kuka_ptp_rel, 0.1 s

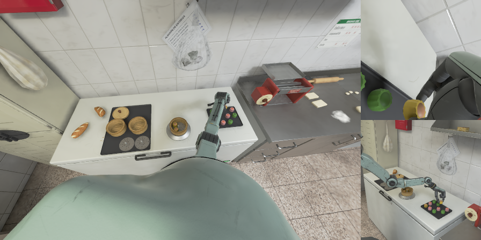R joints -3 38 57 -16 -52 -18, 849 -13 80, 14 -44 -88, 96 29 1, 15, tips 19 32 148, 21 78 150, 8 53 82, -13 50 73. Torso joints 729. Base. Head 26 56. Camera 94 31 847, 50 25 -83, 44 -90 0

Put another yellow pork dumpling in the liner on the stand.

PTP_REL {A1 -0.17, A2 -2.43, A3 5.30, A4 2.80, A5 -2.05, A6 -4.03}
GRIP(0.2)
SET_thumb({thumb_x 0.8, thumb_y 1.5, thumb_z -0.3})
